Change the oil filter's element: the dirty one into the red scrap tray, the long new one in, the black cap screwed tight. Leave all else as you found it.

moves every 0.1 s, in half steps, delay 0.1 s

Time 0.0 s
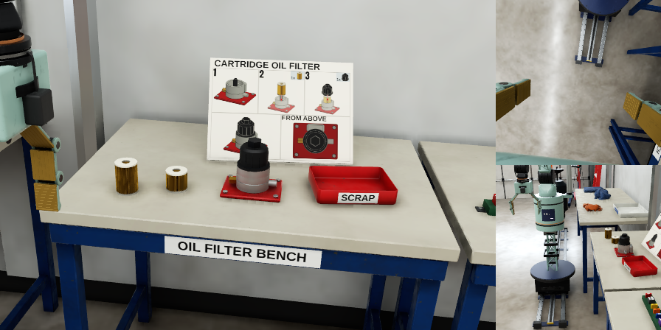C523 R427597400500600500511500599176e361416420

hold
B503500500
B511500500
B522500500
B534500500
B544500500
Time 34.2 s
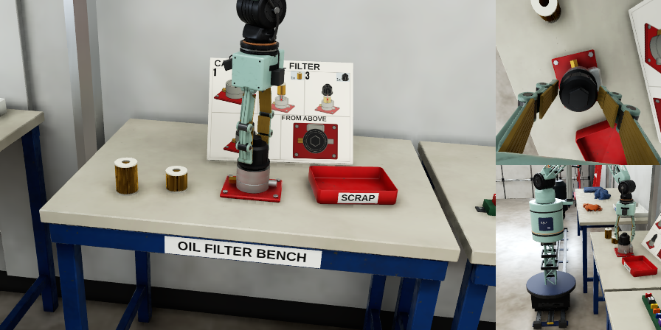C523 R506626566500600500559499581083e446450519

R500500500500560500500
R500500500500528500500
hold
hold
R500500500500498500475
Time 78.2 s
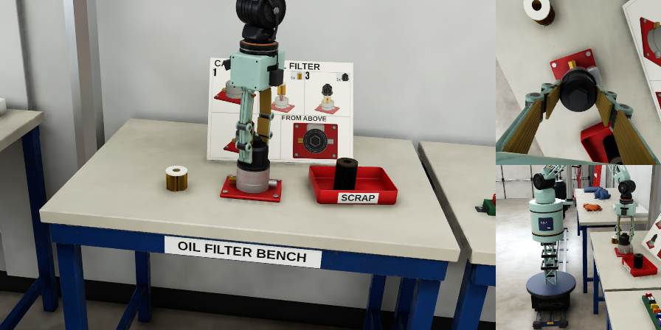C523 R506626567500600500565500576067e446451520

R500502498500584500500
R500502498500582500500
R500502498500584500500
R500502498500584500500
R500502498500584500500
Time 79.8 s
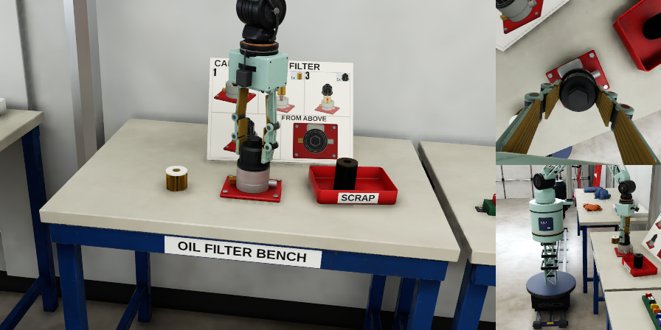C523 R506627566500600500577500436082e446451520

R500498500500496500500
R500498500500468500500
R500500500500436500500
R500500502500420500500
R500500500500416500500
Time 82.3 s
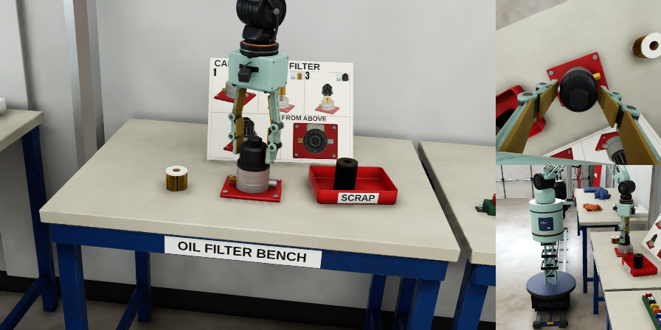C523 R506626567500600500409500542083e446451520

R500500500500416500500
R500500500500416500500
R500500500500416500500
R500502500500418500500
R500500500500430500500
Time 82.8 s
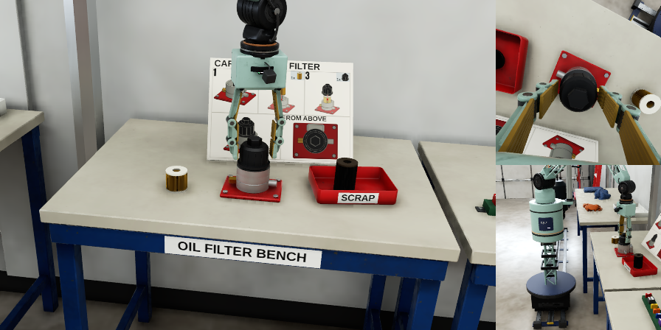C523 R506627567500600500406500467083e447451520

R500498500500460500500
R500500500
hold
hold
hold
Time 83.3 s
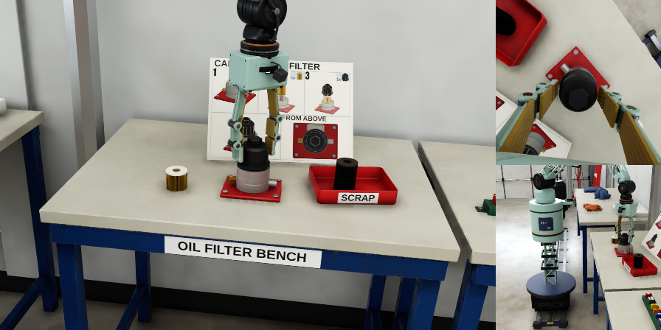C523 R506627567500600500417500444084e447451520

R500500500500500500475
hold
hold
hold
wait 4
R500500498500504500500
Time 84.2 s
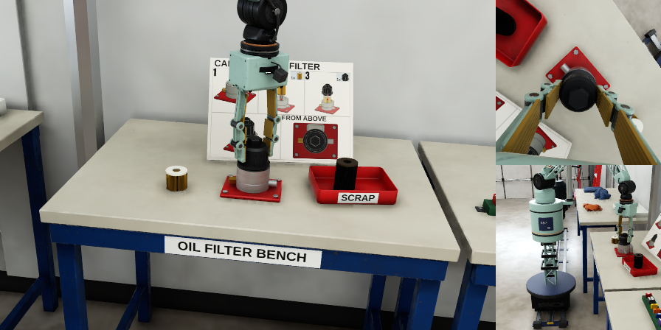C523 R506627567500600500417500444069e447451520

R500500498500528500500
R500500500500560500500
R500500500500580500500
R500500500500586500500
R500500500500584500500
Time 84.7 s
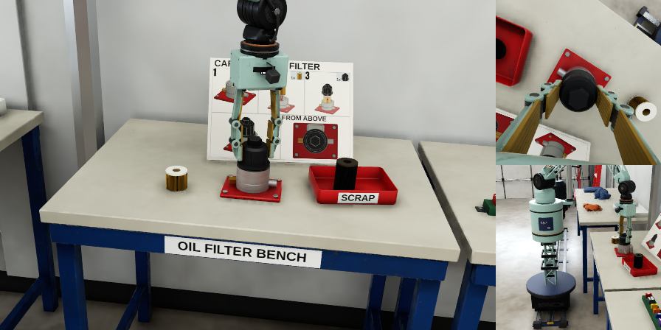C523 R506627567500600500401500486069e447451520

R500500500500584500500
R500500500500584500500
R500500500500584500500
R500500500500582500500
R500500500500582500500
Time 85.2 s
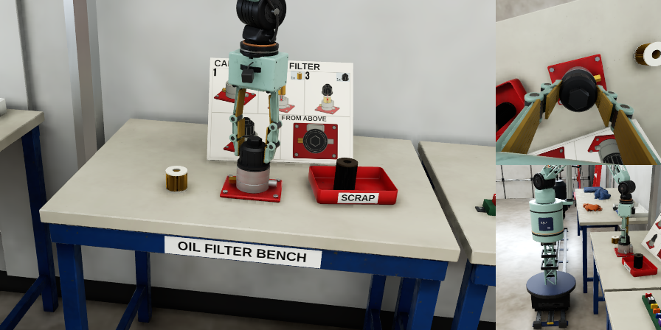C523 R506627567500600500419500559069e446451520

R500500500500584500500
R500500500500584500500
R500500500500584500500
R500500500500584500500
R500500498500584500500
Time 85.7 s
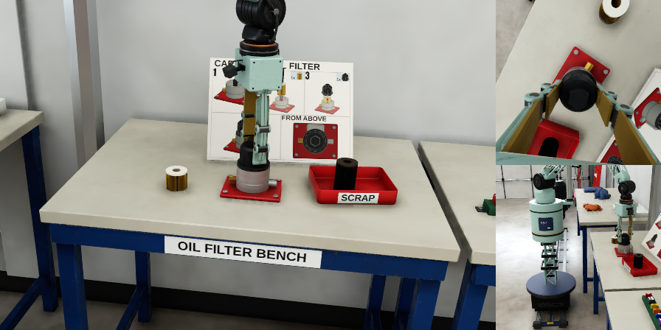C523 R506627567500600500484500599069e446451520

R500500498500582500500
R500500498500584502500
R500500500500584502500
R500500498500584500500
R500500498500584498500
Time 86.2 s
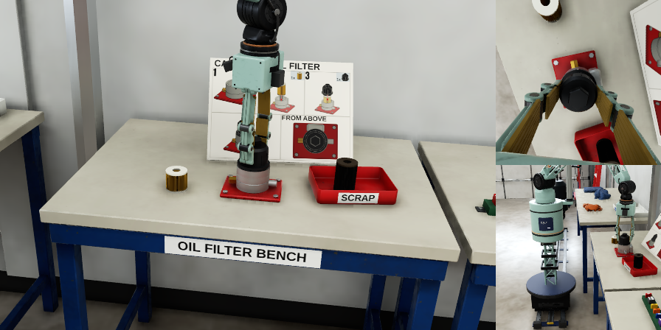C523 R506627567500600500557500582069e447451520

R500500498500584500500
R500500498502582501500
R500500498500584500500
R500500498498584500500
R500500498498584500500
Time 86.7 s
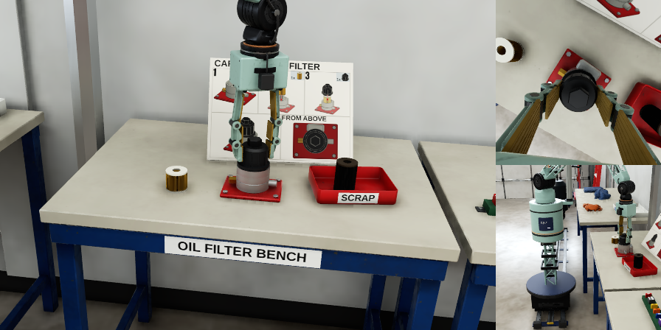C523 R506627567500600500598500519069e447451520

R500500498502582500500
R500500498500584500500
R500500498498584500500
R500500498500574500500
R500500498502542500500
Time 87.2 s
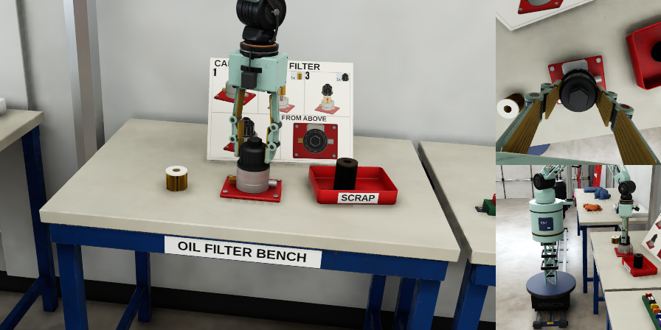C523 R506627567500600500584500446069e447451520

R500500498500514500500
hold
hold
R500500498500500500514
hold
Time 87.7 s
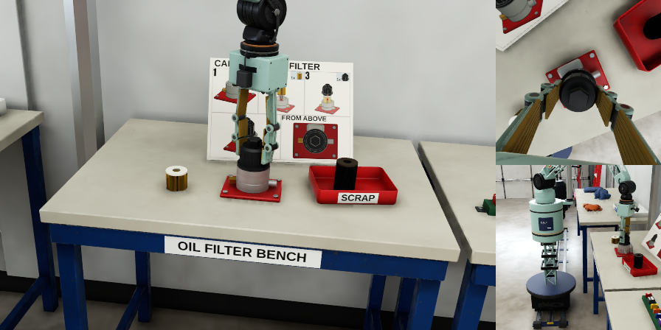C523 R506627567500600500577500436069e447451520

R500500498500498500500
R500500500
R500500502500490500500
R500500500500460500500
R500500500500430500500
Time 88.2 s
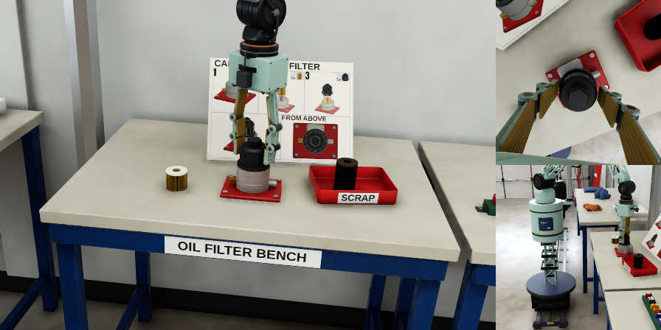C523 R506627567500600500580500441083e447451520

R500500500500416500500
R500500500500414500500
R500500500500416500500
R500500500500418500500
R500500500500418500500
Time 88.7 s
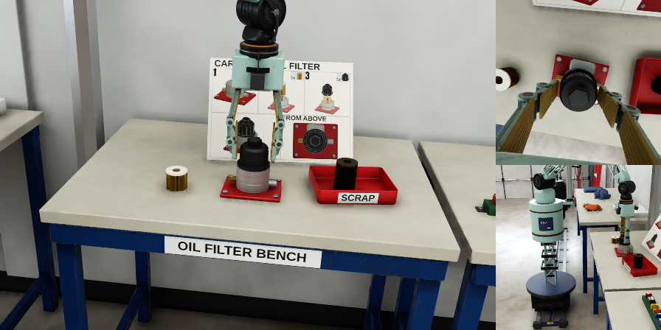C523 R506627566500600500599500512083e447451520

R500500500500416500500
R500498500500416500500
R500500500500416500500
R500500500500416500500
R500500500500416500500
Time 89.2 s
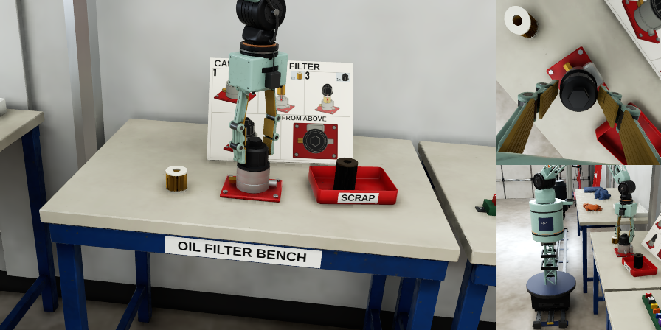C523 R506627566500600500562500578083e447451520

R500500500500418500500
R500500500500418500500
R500500500500416500500
R500500500500416500500
R500500500500418500500
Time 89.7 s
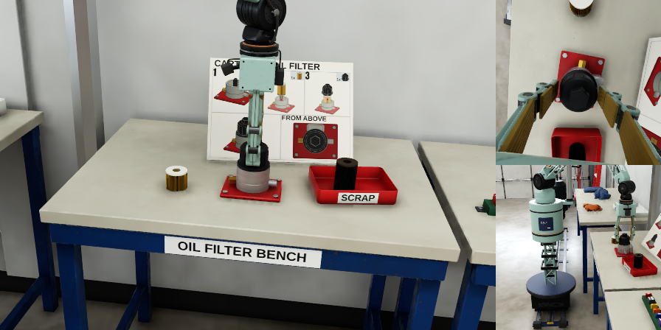C523 R506627567500600500490500600083e447451520

R500500500500418500500
R500500500500416500500
R500500500500416500500
R500500500500416500500
R500500500500418500500
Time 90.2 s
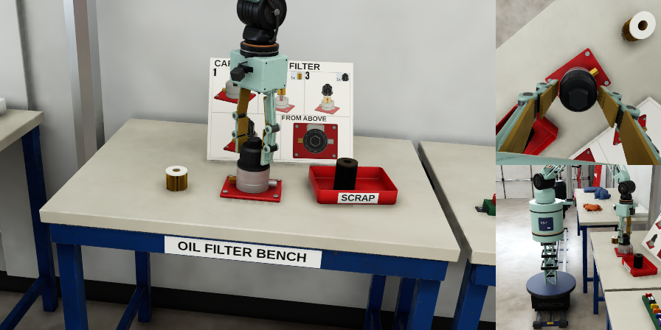C523 R506627567500600500424500565083e447451520

R500500500500418498500
R500500500500416498500
R500500500500416500500
R502500500500416500500
R500500500500418500500
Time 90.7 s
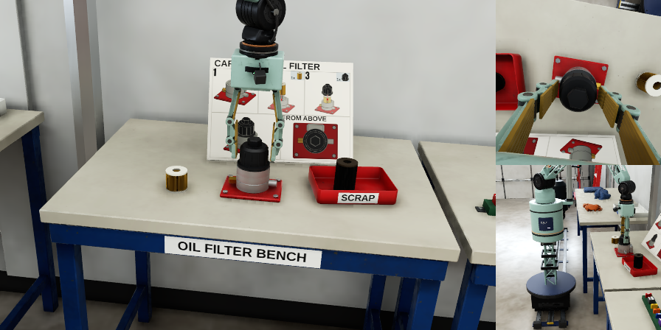C523 R506627567500600500400500493083e447451520

R500500500500418500500
R500500500500438500500
R500502500500470500500
hold
R500500500
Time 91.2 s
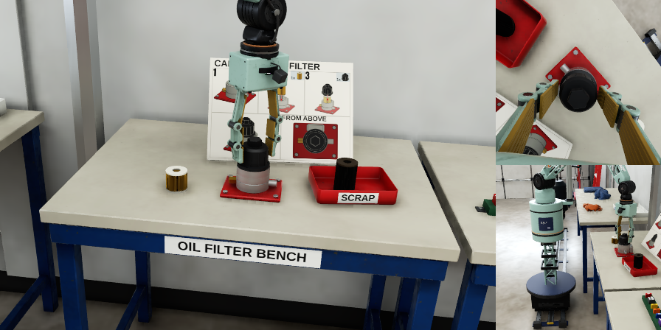C523 R506627567500600500417500444083e447451520

R500498500500502500475
hold
R500500500
hold
hold
